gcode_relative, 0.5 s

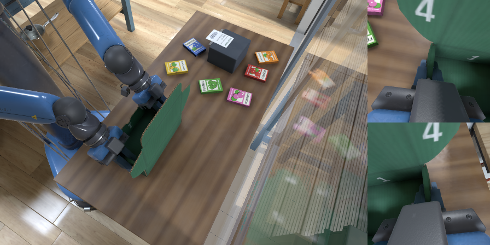R 482 -105 28, 69 -2 -72, 0 -100 3, 14. L 484 95 28, 70 1 -72, 0 -100 -2, 14. Base. Camera 692 -230 668, -21 43 -88, 88 48 3

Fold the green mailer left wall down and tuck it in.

T1 G91 G1 X-0.8 Y0.0 Z0.4 A-0.2 B0.0 C-0.1 S27.9
T2 G91 G1 X-0.3 Y-0.1 Z0.4 A-0.1 B0.0 C0.1 S27.7
